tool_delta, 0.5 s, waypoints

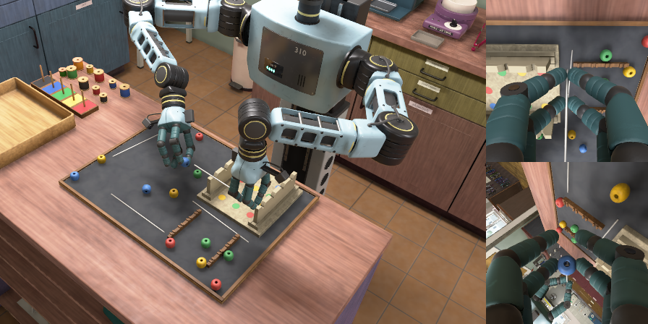R -98 818 895, 14 57 -81, 43 70 57, 16, tips 19 -16 131, 19 16 131, -19 17 131, -19 -17 131. L 79 807 769, 4 100 -3, -61 0 -79, 0, tips 19 8 131, 19 -8 131, -19 -8 130, -19 7 131. Base. Camera 949, 5 67 74, 100 -8 0

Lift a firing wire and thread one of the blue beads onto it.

R417500556500502499501t500500500i500500500m500490497r500509497 L500500500t500497498i500506497m500505498r500494497
